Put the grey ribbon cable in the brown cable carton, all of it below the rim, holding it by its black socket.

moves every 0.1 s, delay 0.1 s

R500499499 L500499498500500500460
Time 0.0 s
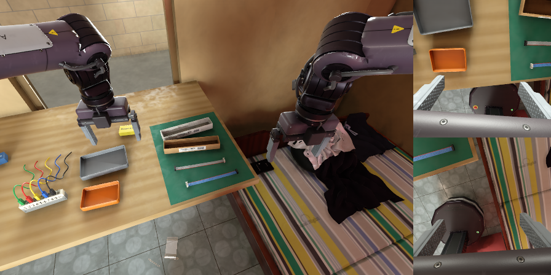C546 R553604333500600500599500514110e600509279 L436609353500600500599500514110e411522284

L502501498501500500460
L505504499503500500460
L512509499507499501500
L520514499512499502500
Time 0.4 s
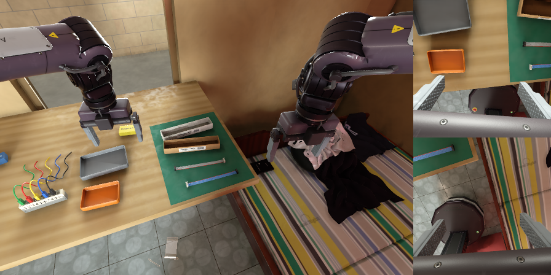C546 R553604334500600500599500514110e600509279 L439612353499600505599500515095e409523283

R499499498 L527520500515499503460e492514502
L531525500517499503460e495519506
L533529500519498503500e500521509
L534531500519498503500e503529512
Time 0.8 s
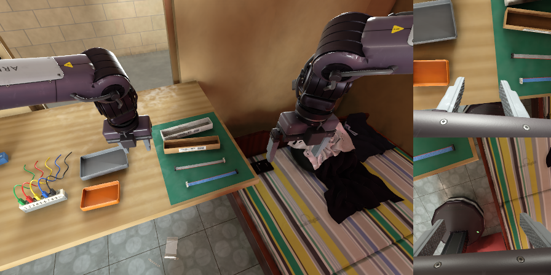C546 R553604333500600500599500514110e600509279 L452623354494595530599501517040e406529285

L534533500519499503500e507542516
L533535500519499503500e511547516
L530534500517499503500e515549514
L525530499515499502500e514546510
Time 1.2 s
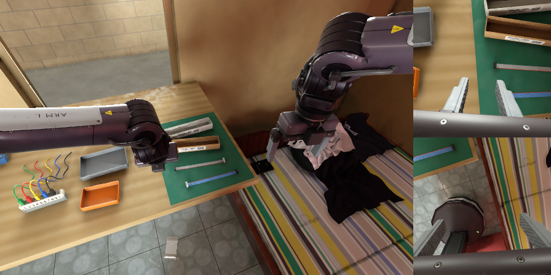C546 R553604334500600500599500514110e600509279 L467638354489584554598500519040e411549291

Re498501502 L518522499511499502500e511536505
L510512499507500501500e506524501
L504505499e502510500
L500503498501500500500e502506499
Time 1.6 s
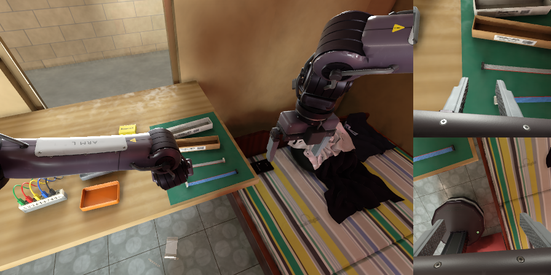C546 R553604333500600500599500514110e600509279 L472644354488577563598500520040e414559293

Le502501500
hold
L500499499500500500484
L498505506e500508499
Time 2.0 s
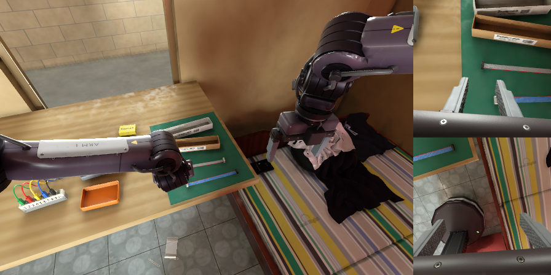C546 R553604333500600500599500514110e600509279 L472645354487577563598500520040e414559293

L496514518e499520497
L494523526e501527496
L493528530
L494528526
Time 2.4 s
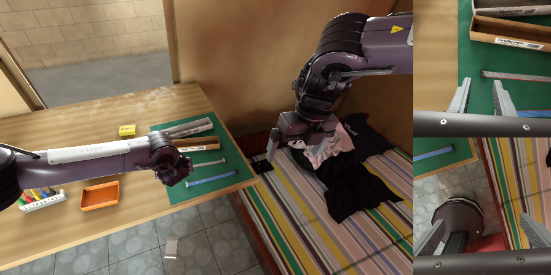C546 R553604334500600500599500514110e600509279 L470654365487577562598500521024e415569292

L496523519
R500499498 L498517511501501500500
L499512505
L499508502
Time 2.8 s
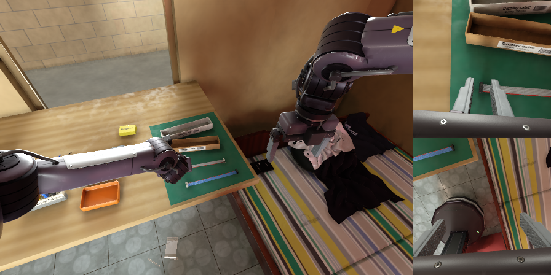C546 R553604333500600500599500514110e600509279 L469663371487577563598500520024e419572292

L499504501
L499501500
L499500499
hold
